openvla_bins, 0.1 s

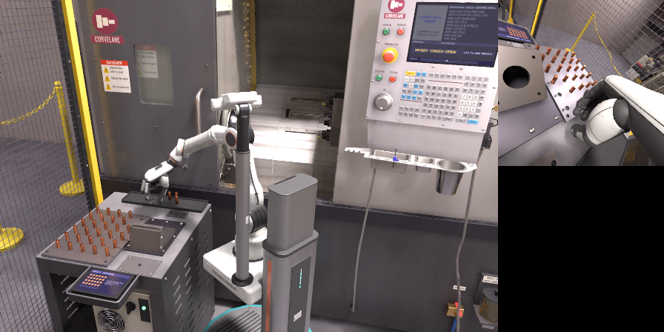R -462 165 1906, -10 93 36, -93 3 -35, 18, tips 21 47 177, 34 86 178, 9 86 178, -14 57 94, -30 56 84. Base. Camera 1863, 1 -92 -40

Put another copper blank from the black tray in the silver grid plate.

137 122 142 129 140 132 32 128 128 128 128 128 128 128 128 128 128 128 128 128 128 128 128 128 128
